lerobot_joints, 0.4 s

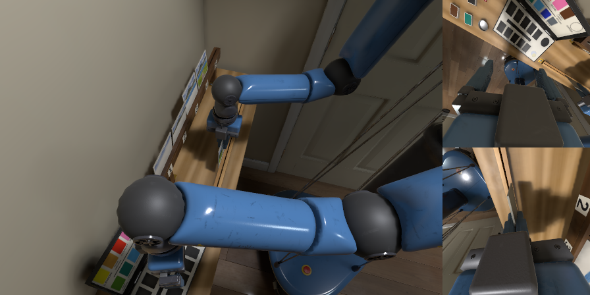R joints -7 7 92 0 -98 -62, 479 -163 102, 1 0 -100, 94 -35 0, 7. L joints -3 32 81 0 -114 3, 610 188 252, 0 0 -100, 0 -100 0, 94. Torso joints 845. Base. Camera 547 301 758, -8 -56 -82, -99 10 3
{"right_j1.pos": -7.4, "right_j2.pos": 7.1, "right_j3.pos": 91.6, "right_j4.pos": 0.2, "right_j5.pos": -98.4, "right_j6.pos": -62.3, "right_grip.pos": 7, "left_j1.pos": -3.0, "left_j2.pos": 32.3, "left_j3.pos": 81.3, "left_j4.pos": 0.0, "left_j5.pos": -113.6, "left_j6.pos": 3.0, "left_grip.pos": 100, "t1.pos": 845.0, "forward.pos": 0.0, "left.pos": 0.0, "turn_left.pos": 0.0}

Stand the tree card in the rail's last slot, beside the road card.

{"right_j1.pos": 2.1, "right_j2.pos": 10.8, "right_j3.pos": 94.6, "right_j4.pos": -0.4, "right_j5.pos": -105.4, "right_j6.pos": -72.0, "right_grip.pos": 0, "left_j1.pos": -3.1, "left_j2.pos": 32.1, "left_j3.pos": 81.8, "left_j4.pos": 0.0, "left_j5.pos": -113.8, "left_j6.pos": 3.1, "left_grip.pos": 100, "t1.pos": 845.0, "forward.pos": 0.0, "left.pos": -0.1, "turn_left.pos": 0.0}
